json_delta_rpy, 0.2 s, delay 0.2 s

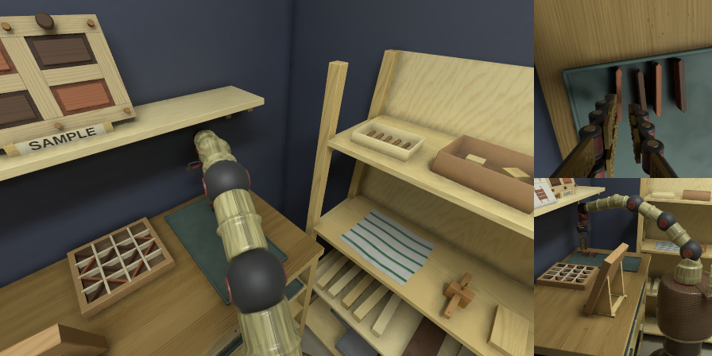R 629 -516 71, -1 1 -100, -89 45 2, 13. Base. Camera 21 107 775, 38 -71 -59, -88 -48 0

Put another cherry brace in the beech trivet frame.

{"arm": {"position": {"x": 0.1, "y": -0.8, "z": -1.0}}}
